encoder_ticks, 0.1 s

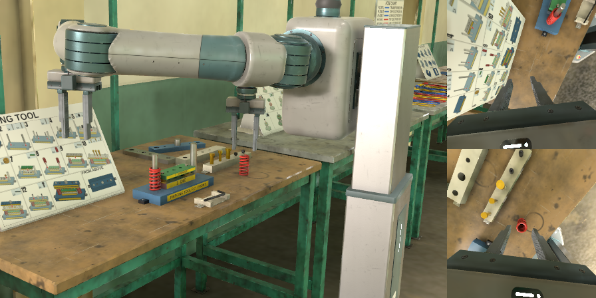R joints 69 61 -83 139 -106 90 -29, 400 -274 100, 0 0 -100, -96 -29 0, 58. L joints 96 51 -92 100 94 -92 -25, 614 323 230, 0 0 -100, -96 -28 0, 49. Torso joints 736. Base. Camera -403 1490 579, 43 -87 -24, -89 -45 3
2832,2739,1100,3631,844,3070,1718,58,3135,2630,1002,3183,3112,1004,1765,49,736,0,0,2048

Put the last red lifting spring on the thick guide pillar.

2799,2736,1084,3615,800,3049,1709,58,3135,2630,1002,3183,3112,1004,1765,49,736,0,0,2048
